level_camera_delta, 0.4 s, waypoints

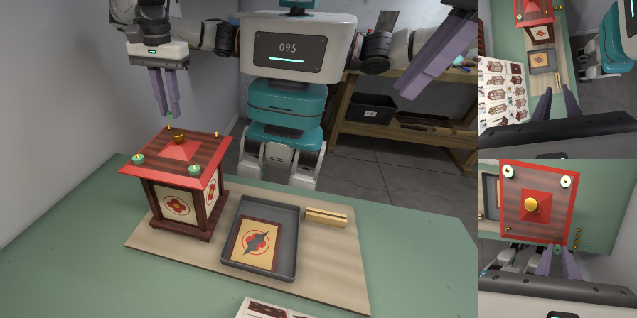R -179 266 535, -1 100 1, -97 -1 26, 23. L 297 142 384, -30 95 8, 26 0 97, 28. Base. Camera 552, 0 62 78, 100 -1 0

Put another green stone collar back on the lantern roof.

R598493448499501500494 L499500500499500500500 B500500500
